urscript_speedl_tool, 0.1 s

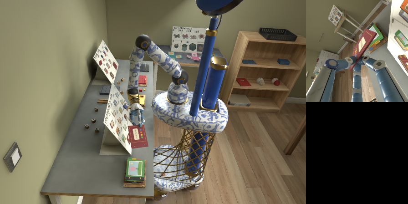R -21 893 979, 24 38 -89, -19 92 34, 0, tips 0 -10 146, 6 4 145, -5 4 146. Base. Camera 1060, 4 59 81, 100 -7 0

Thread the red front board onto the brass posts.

speedl(in_tool([0.004, 0.038, 0.242, 0.26, 0.33, 0.22]), a=5)
rq_move(223)
set_thumb([0.000, 0.000, 0.000])
set_index([0.000, 0.000, 0.000])
set_middle([0.000, 0.000, 0.000])
set_base([0.000, 0.000, 0.00])
